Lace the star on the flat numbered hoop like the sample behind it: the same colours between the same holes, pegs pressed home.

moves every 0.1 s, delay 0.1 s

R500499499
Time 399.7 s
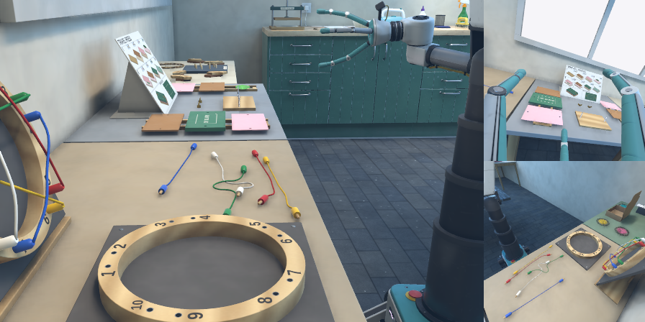C519 R561529626401507509510522597175t500404700i583548700m417548700e679542544

B500502500
B501508501
B501516501
B502525502
R499497494 B502532503
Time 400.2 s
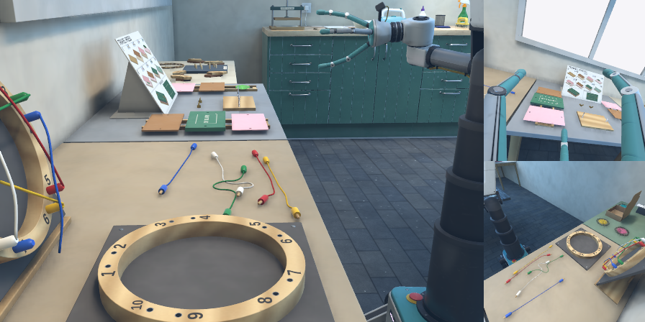C519 R560530621401507509510523597175t500404700i583548700m417548700e679541538

B503539503
B503545504
B503551504
B504556505
B504560505
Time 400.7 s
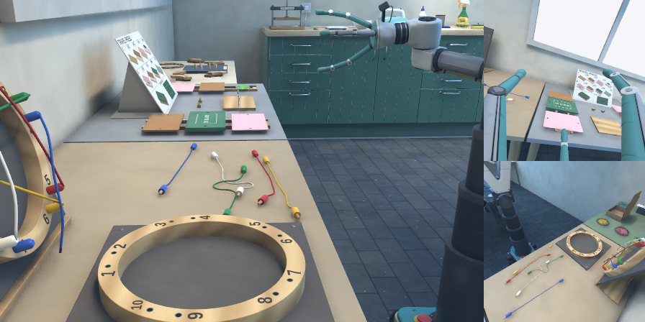C519 R556529596401507507509522597175t500404700i583548700m417548700e676541518

B504564505
B505567505
B505569506
B505570506
B505570506
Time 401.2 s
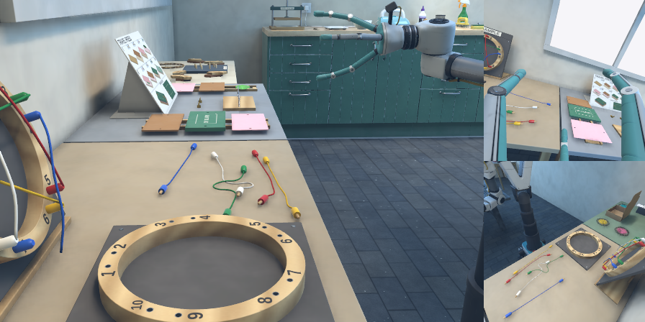C519 R549529558400507505507522597175t500404700i583548700m417548700e672541484

B505569506
B504567506
B504564505
B504561505
B504557505
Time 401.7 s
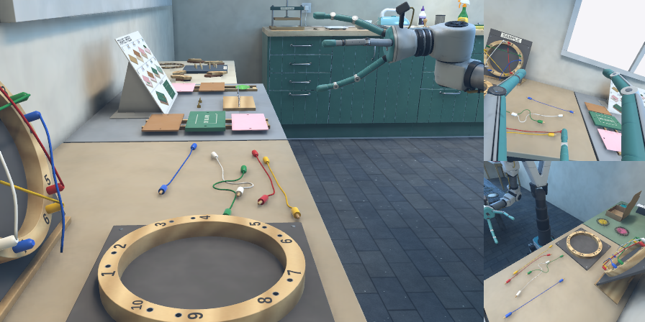C519 R544529515400507503505522597175t500404700i583548700m417548700e667542441

B504552504
B503546504
B502539503
B502532503
B502525502
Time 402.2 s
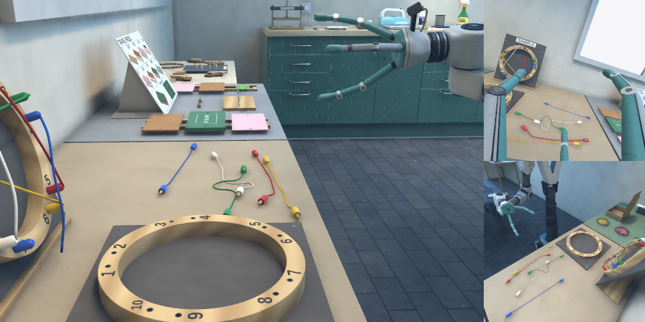C519 R541529490400507502503522598175t500404700i583548700m417548700e665542418

B501517501
B501509501
hold
hold
hold
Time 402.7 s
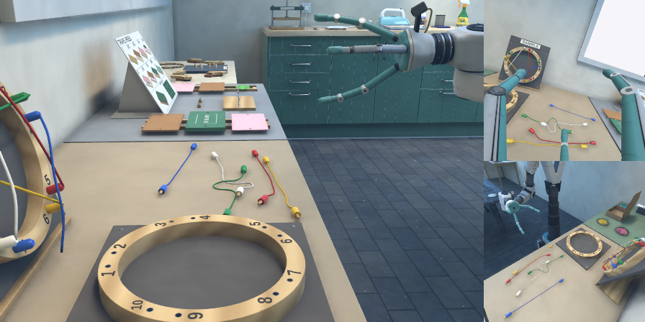C519 R540529485400507501503522597175t500404700i583548700m417548700e665542414

hold
hold
hold
hold
hold
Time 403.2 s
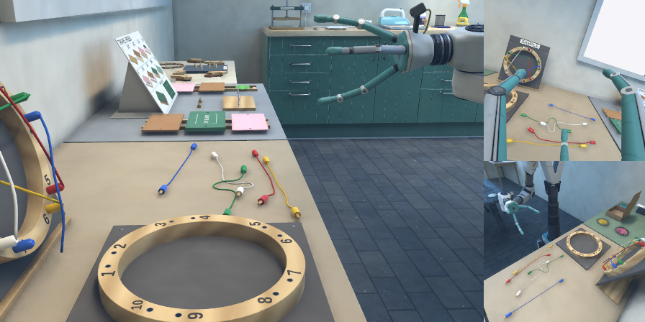C519 R540529485400507501503522597175t500404700i583548700m417548700e665542413

hold
hold
R492496499t500505500i496498500m504498500
R482493499501500498500t500510500i491495500m509495500
R467488500502501492500t500512500i490494500m510494500
R456484499504501485500t500511500i491495500m509495500e500497568
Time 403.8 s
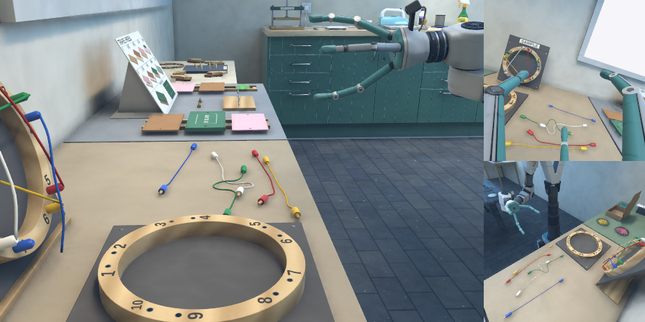C519 R535528485401510502504521598159t500414700i574543700m426543700e664542419

R449480499505502479500t500511500i491495500m509495500e491494590
R446480499506502477500t500511500i491495500m509495500e471494600
R445480500507503476500t500511500i491495500m509495500e448493601
R445481501507503476500t500511500i491494500m509494500e428488599
R445481501506503475500t500511500i491494500m510494500e414477596
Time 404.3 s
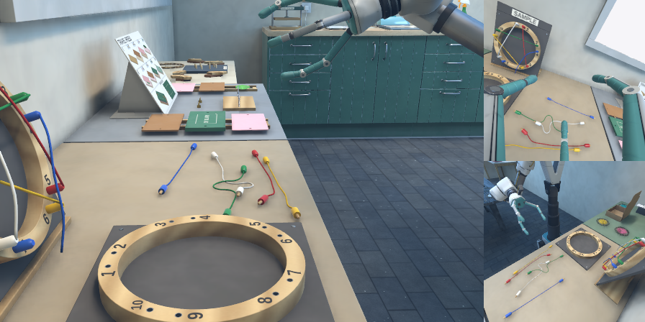C519 R514522485408539505510511599128t500431700i561536700m439536700e656541452

R445482501506503475500t500511500i490494500m510494500e406463591
R444482501506503475500t500511500i490495500m510495500e403449582
R445482500507502476500t500511500i490495500m510495500e404439569
R448483500507502477500t500511500i490494500m510494500e409436551
R452485500506501479500t500512500i490494500m510494500e421434537
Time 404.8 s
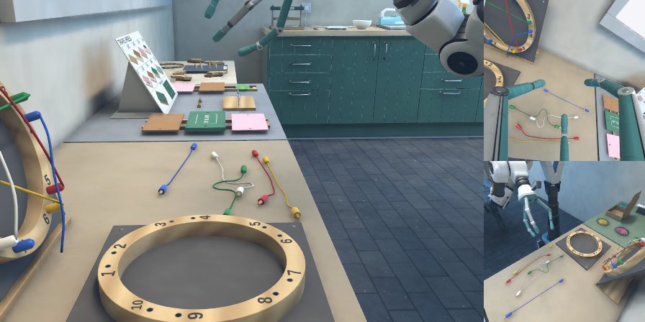C519 R489517486429569514516496599091t500449700i546527700m455526700e614524490

R461487500504501485500t500512500i490494500m510494500e443444524
R471490500502500491500t500512500i490494500m510494500e462463512
R482493499501500496500t500512500i489494500m511494500
R488495499t500513500i489494500m511494500
Rt500513500i489494500m511494500
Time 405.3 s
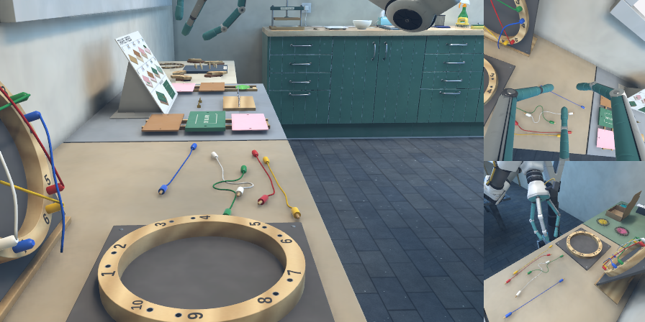C519 R475514488444581519516488598048t500472700i527516700m473516700e587502501

R497499498t500506500i489494500m511494500
Rt500506500i495497500m505497500
Ri495497500m505497500
Rt500505499i496497499m504497499
Rt500501500i498499500m502499500
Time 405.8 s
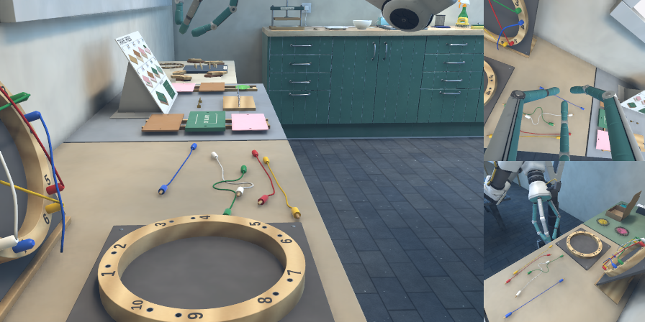C519 R474514488444581519516488598025t500482700i517510700m483510700e586502500

hold
Rt500499500
hold
R502497498
R502496497
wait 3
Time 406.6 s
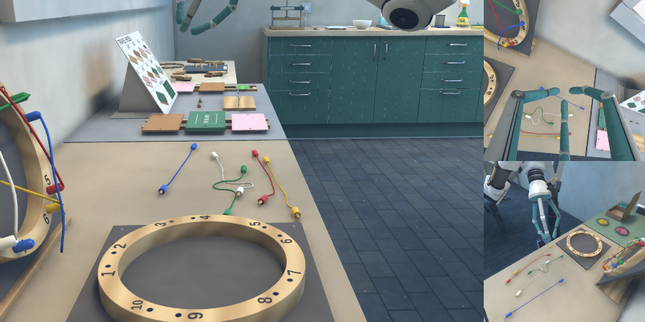C519 R474514487444580519516488598023t500482699i516509700m485509700e586502500

R502499499
R502502499e506494507
R501507499e509489513
R501514499e510489517
R501521499e510495516
R501527499e510500514
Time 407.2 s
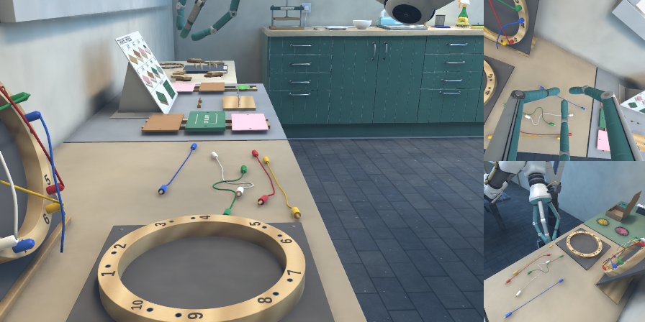C519 R474518487444580519516488598023t500482699i516509700m485509700e588499504

R501530499e510503512
R501528498e508506510
R501527498e506509508
R501525499e505511507
R501526499e504512506
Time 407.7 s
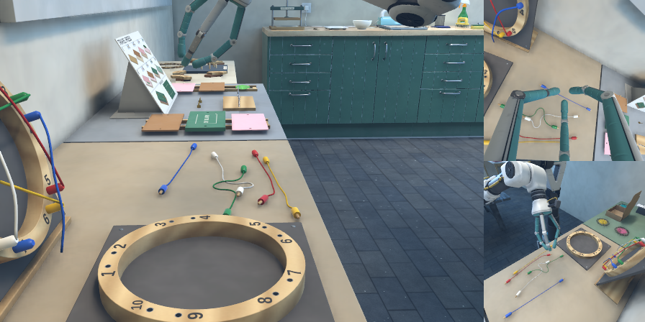C519 R474531487444580519516488598023t500482699i516509700m485509700e591501509

R501525499e503513506
R501525498500500499500e502514505
R501523498e502513505
R500523499e502512505
R501523499e503512505
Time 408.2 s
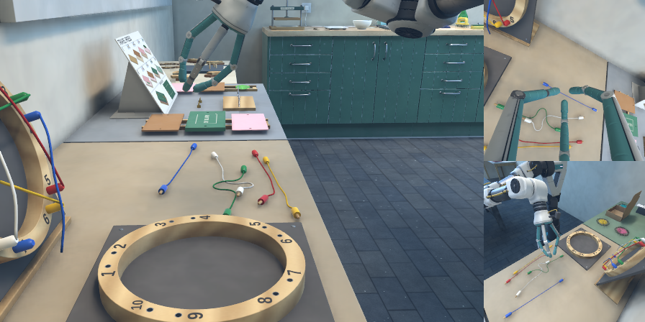C519 R474543487444581519516488598023t500482699i516509700m485509700e592507511

R501522499e503511505
R501522499e504510505
R501522499e504508505
R501521499e503507505
R501521498e503506505
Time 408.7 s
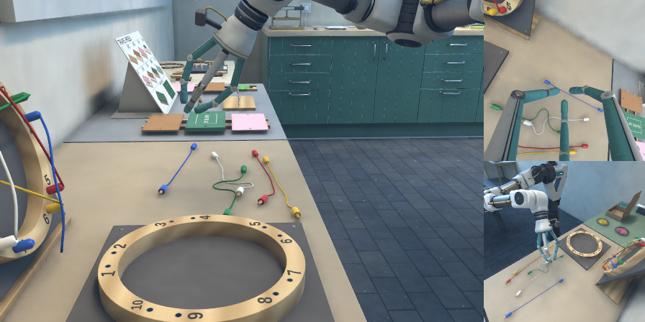C519 R474554487444581519516488598023t500482699i516509700m485509700e592512513

R501519499e503504505
R501515498e503501505
R501508499500500501500e503498503
R501501498e505494503
R501498499
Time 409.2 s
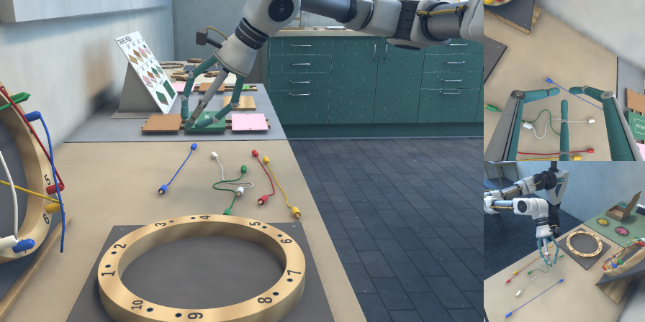C519 R474561487444581519516488598023t500482699i516509700m485509700e593514515

hold
hold
hold
hold
R494506500499500499500
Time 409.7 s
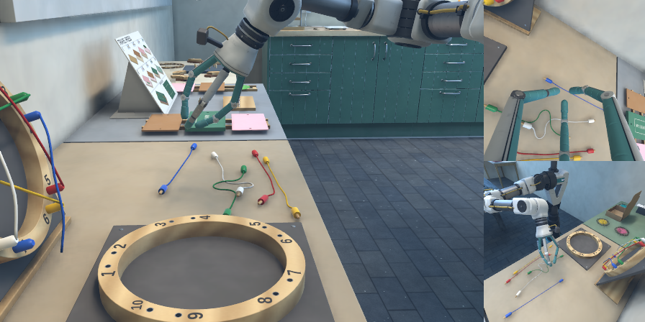C519 R474561487444580519516488598023t500482699i516509700m485509700e593513515

R486514502497499497500
R478523506489498490500
R474526508481496482500
R474526507474494477500
R476525505472493475500
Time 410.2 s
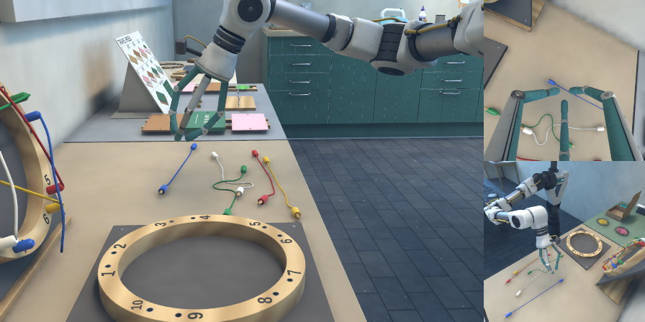C519 R466571489460592499511506599023t500482699i516509700m485509700e579531509

R480522503473494477500
R484520503475494479500
R487520502480495482500
R489521501485497486500
R493519499491498491500
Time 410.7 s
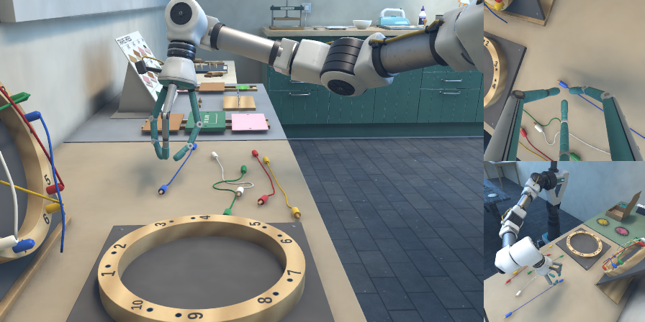C519 R461581489490592463509538592023t500482699i516509700m485509700e556535496

R497515498
R501509498499500499500
R501504499
R502501499
hold
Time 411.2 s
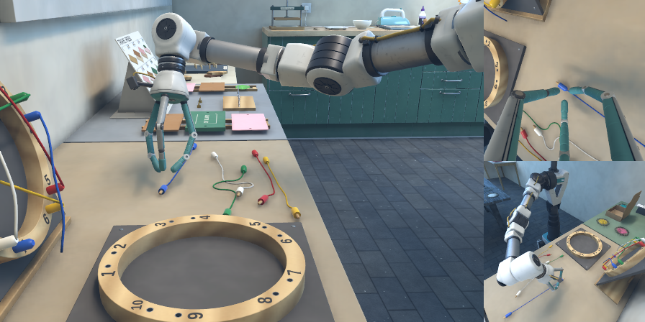C519 R459586488495590457510543590023t500482699i516509700m485509700e548533491

R502499499
hold
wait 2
R501500498
R501509492
R500518487
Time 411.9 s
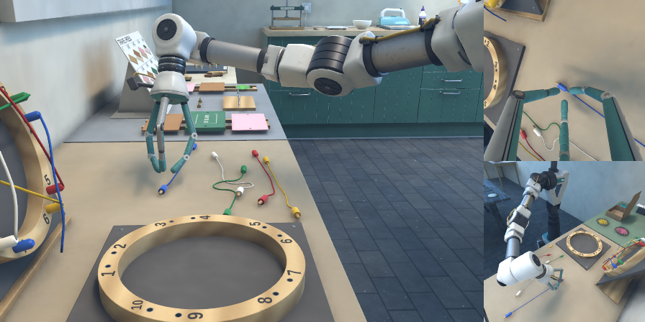C519 R459587488495590458510543590023t500482699i516509700m485509700e548533491

R500521486
R500517489
R502511493
R502506496
R501503498
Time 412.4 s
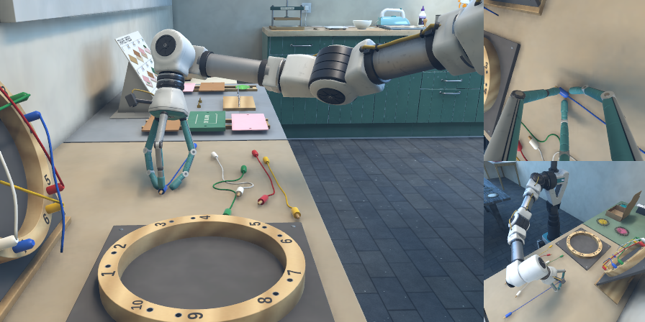C519 R459595483495590458511543590023t500482699i516509700m485509700e549538490

R501504499
hold
Rm500501500
hold
hold
R502501498m500502501
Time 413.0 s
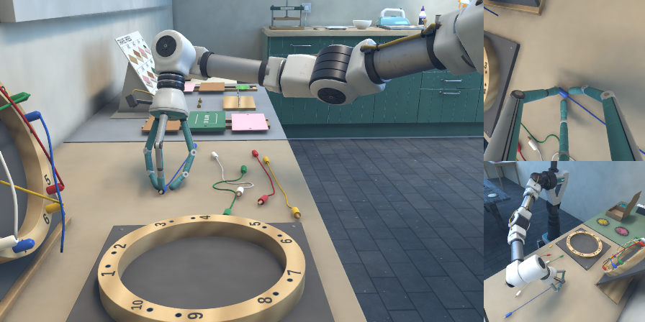C519 R459595484495590458510543590022t500482699i515508699m484508699e549538490

R502500497m500503501
R501499497i501502501
R501499496
R501500495
R501500495t500500501
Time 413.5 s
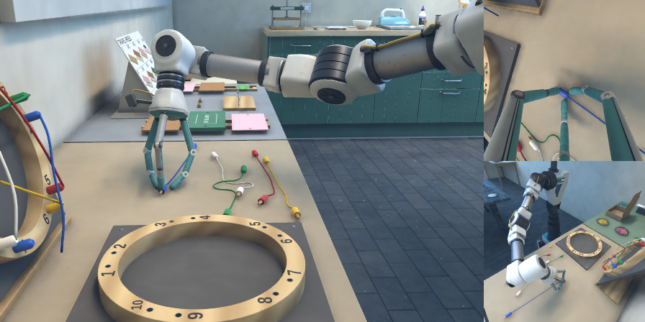C519 R459595483495590458511543590023t500482699i515509699m485509699e549538490

hold
hold
Rt500501499i498499500m502499500
Ri496497500m504497500
Ri496497500m504497500
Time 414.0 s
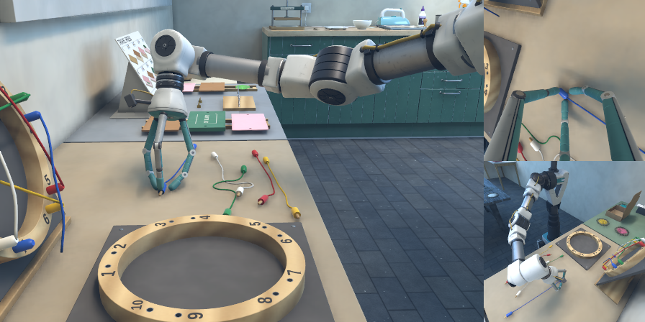C519 R459595482495591458510543590023t500482700i515509700m485510699e549538490

R502500498i500499500m500499500
Rt500503500i498499499m502498499
hold
R501499499t500503499m502499499
R501496499i498499499
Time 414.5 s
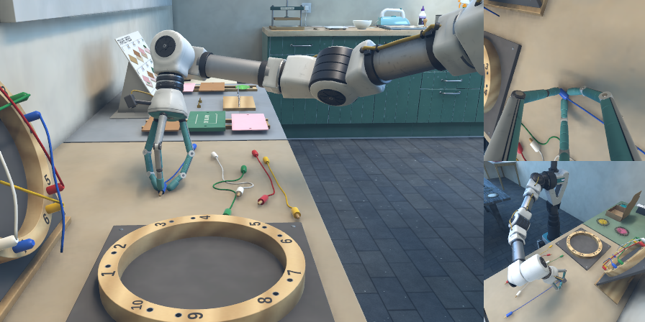C519 R459595482495590458510543590016t500483700i512507699m488506699e549538490

R501491499
R502484499
R502480499t500501500i498499499m502499499
R502481499t500501500
R501486499
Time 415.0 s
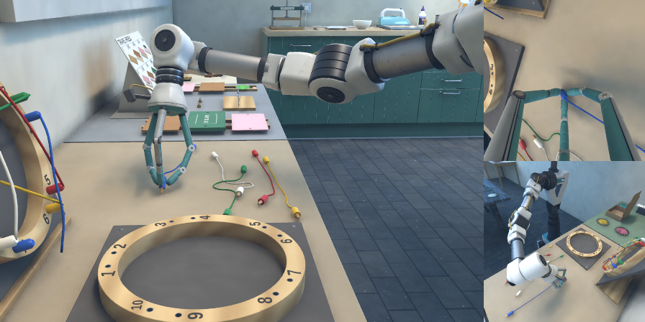C519 R459590482495591458511542590013t500485698i510506698m489506698e549536490

R501491499
hold
hold
hold
hold
R503488495502501502500t500502499i497498499m503498499
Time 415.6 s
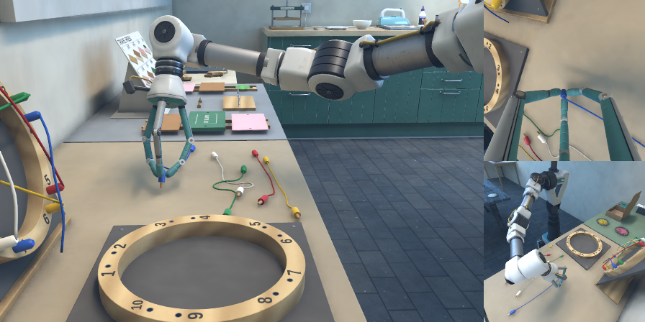C519 R459587482495590458511543590013t500486698i510506698m490506698e549536490

R505478492505503505500t500507498i491495497m509495497
R508472489509506512500t500512496i485491494m515491494
R510472487513508518500t500512496i485491494m515491494e547503530
R512474485516509521500
R513472481518511525500
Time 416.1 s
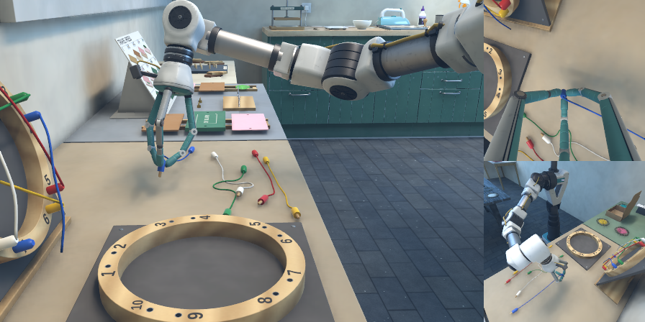C519 R459580480481593468512534593009t500487698i508505698m491505698e559537498

R514471476519512528500
R517468467520514530500
R521467457520514531500
R524471444516514526500
R526475434510515518500
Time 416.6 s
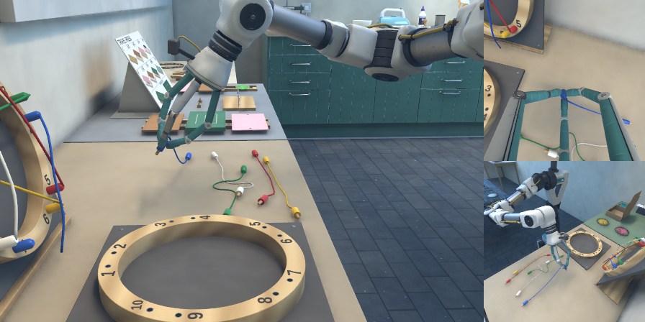C519 R464565470437577508523508597009t500487698i508505698m491505698e582529510

R524484432502515503500
R520493434494514487500e427533455
R516502442489512472500t500512496i485491494m515491494e424509456
R512509450486509464500e432485462
R508513461485508461500e447474471
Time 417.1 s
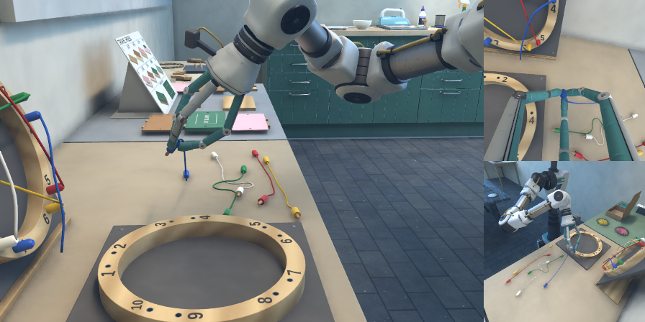C519 R473561445444581519542508590009t500487698i508505698m491505698e560540497

R506518471485508462500e461475478
R504520480487507468500e474481484
R504521487490505476500e485489490
R504518492494503486500e495494497
R505515496e501497502
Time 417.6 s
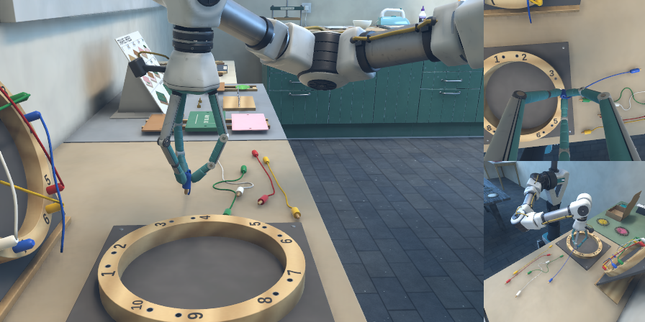C519 R478571431495600504554499584009t500487698i508505698m491505698e541530486

R504509497499500498500e503497504
R503505499e503496505
Re502496504
hold
hold
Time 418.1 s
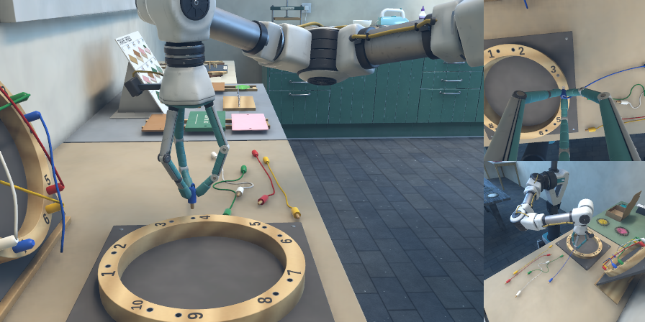C519 R480576430501600501555498584009t500487698i508505698m491505698e541528487

hold
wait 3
R502502498501500500500
R502505498e500497500
R501508497502500500500e500495501
R501507498e500494502
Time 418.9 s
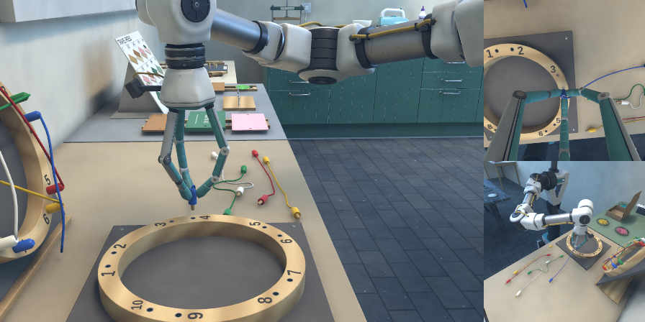C519 R480577430501600502555498584009t500487698i508505698m491505698e541528487

R501506499e501495502
R501504499e502496503
R501504499500500500500e501495502
R501505499e501495503
R501506500
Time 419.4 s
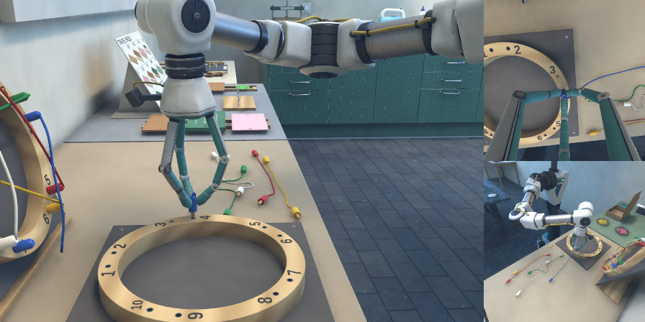C519 R480580429501600503555497584009t500487698i508505698m491505698e542525488

R501505500
R502505500
hold
hold
hold
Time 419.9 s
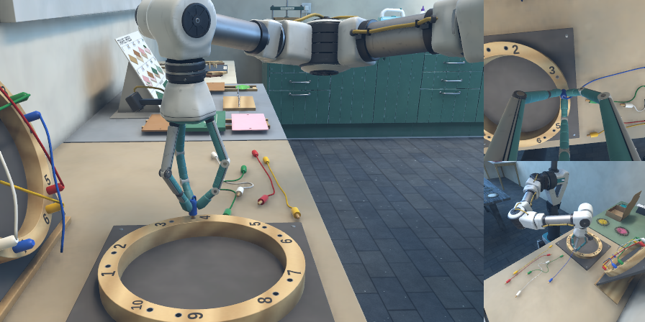C519 R480582429501600503555497583009t500488698i508505698m491505698e542524489

hold
hold
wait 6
R501503499t500520492i475485487m525485487
R501505500t500527488i466480481m533481481
R502507500m534480481
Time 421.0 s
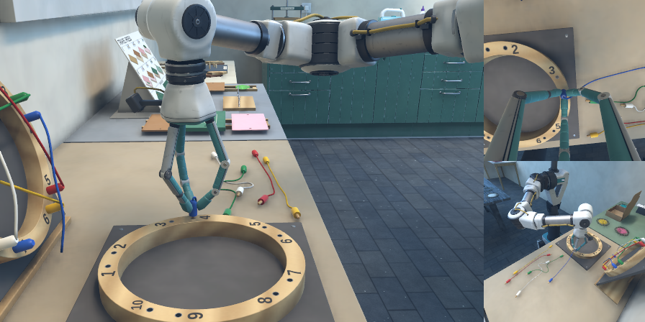C519 R480582430501600503555497583008t500488698i508505698m492505698e542524489

R502510500t500527489i466479481
R502512500t500526490m534479481
R502513501
hold
R502508501
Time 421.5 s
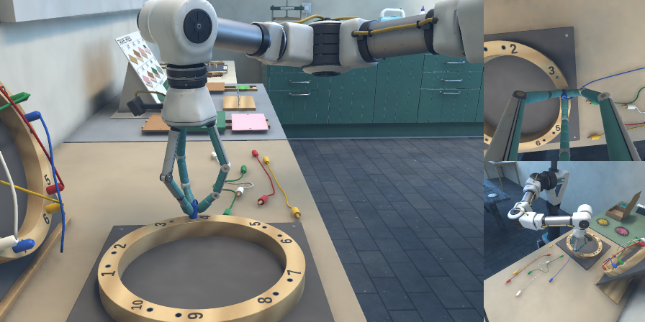C519 R480584429501600503555497584007t500489697i508505697m492505697e542525489

hold
hold
R502504500t500520493i474484487m525484487
R501499499t500514496i482489492m518489492
R501497498t500510498i487491495m513492495
R501495498t500507498i490493496m510494496
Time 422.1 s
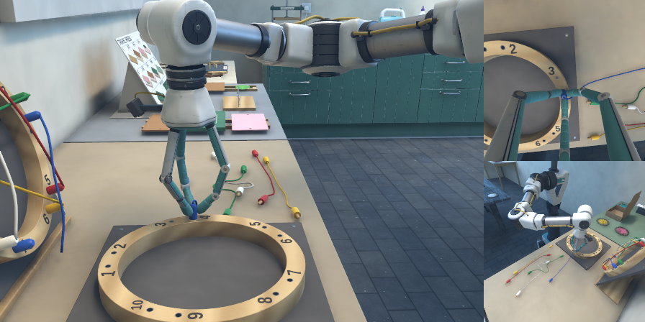C519 R480584429501600503555497583008t500488698i508505698m492506698e542525489

Rt500505498i493495497m507495497
R502496499t500504499i494496498m505496498
Rt500503499i495497498m504497498
Rt500503500i496498499m503498499
Rt500503500i497498499
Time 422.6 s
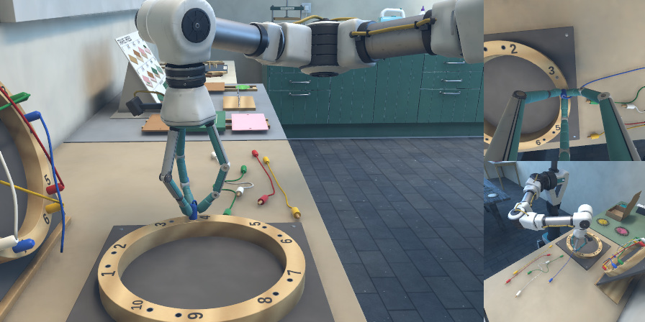C519 R480583430501600503555497583010t500487698i509506699m491506698e542525489

R501496499t500502499i498499499m502499499
R501487499t500501499i499499499m501500499
R501476501500502502500t500500499i500500499m499500500
R502465507501509510500t500499500i501500500m499500500
R504462515502518520500t500496501i506503501m495503501
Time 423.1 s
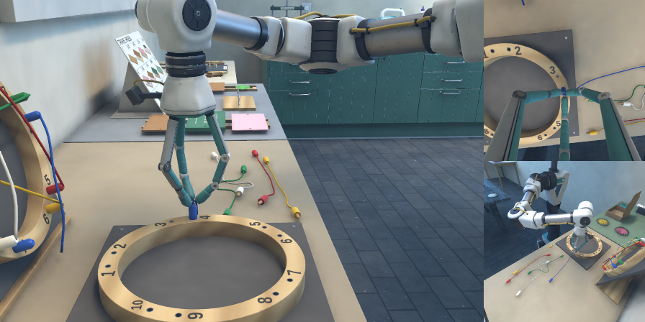C519 R480576430498600503558499581011t500486698i509506698m491506698e543522490

R504466520501525528500m495503501
R504476523499529531500m495502501
R503485526496530532500i502501501m497501501
R502490528493530532500
R501493530490529531500t500499500
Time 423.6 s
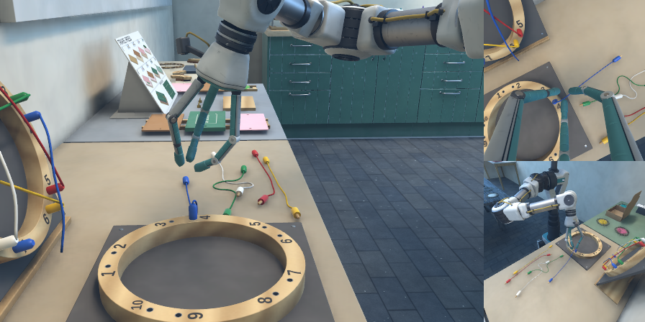C519 R478565442456589511580534550022t500483699i515509700m485509699e561518504

R500496532487529529500
R499499534484530527500
R498500537481531524500
R497502539479532519500
R496504541477533514500
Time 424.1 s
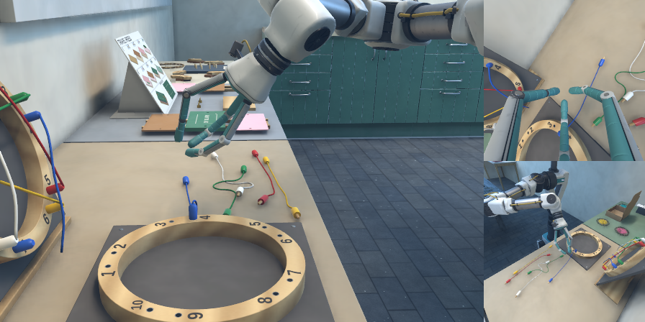C519 R476564457432570519572569505023t500482699i515509700m485509699e579515512

R495506541477535508500
R494508540477536502500
R494511537479537495500
R494516534481538490500e474509492
R494519530484539487500e463515487
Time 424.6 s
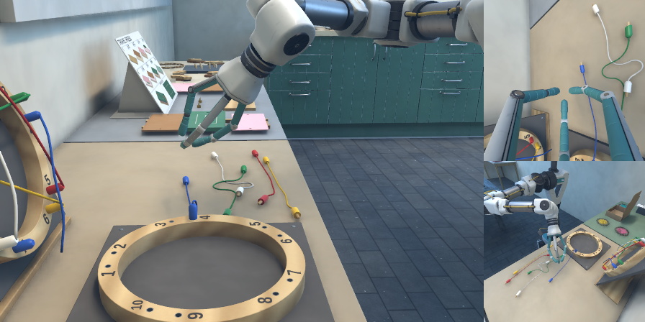C519 R474568476441575530554564445023t500482699i515509700m485509699e584513513

R493522525488539485500
R493524519492537484500
R493525514495534484500
R493524509498527487500
R494522507500520490500
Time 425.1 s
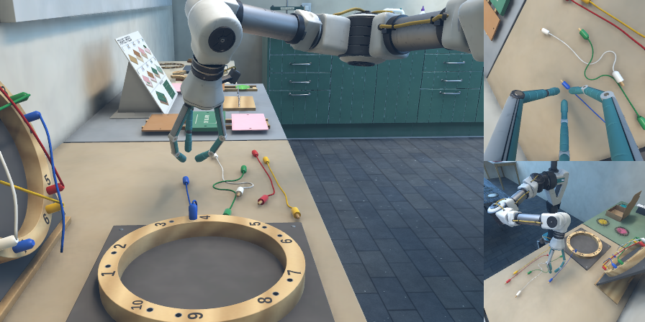C519 R473581488485590540521542412023t500482699i515509700m485509699e561523503

R495518505501511495500
R496512504
R498507502
hold
hold
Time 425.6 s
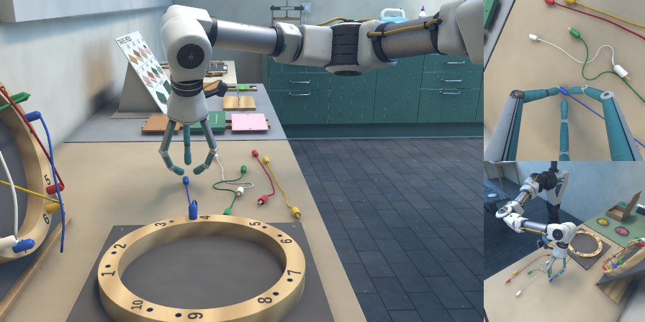C519 R471587490493591542514542410023t500482699i515509700m485509699e556526499

R501499499
hold
hold
R499507501
R496515503
R496519504
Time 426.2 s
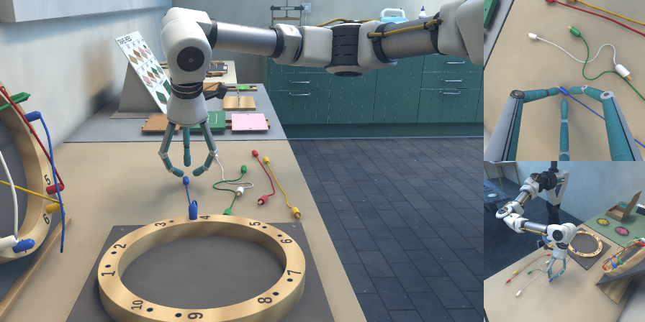C519 R471589490493591542515542411023t500482699i515509700m485509699e556526499

R497515503500499500500
R499509501
R500504500
hold
Rt500500501i500501500
